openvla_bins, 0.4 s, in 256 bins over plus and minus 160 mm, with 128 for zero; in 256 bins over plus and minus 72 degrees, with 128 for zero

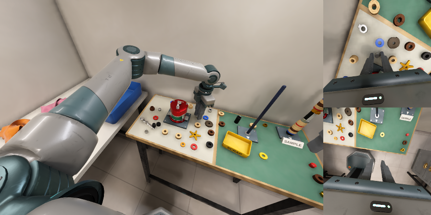R 388 98 292, 0 74 68, 93 25 -27, 29. L 212 46 719, 0 74 68, 24 66 -72, 26. Base. Camera 1318, 0 -74 -68

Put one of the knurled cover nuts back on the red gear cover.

128 128 128 128 128 128 57 128 128 128 128 128 128 52 128 128 128
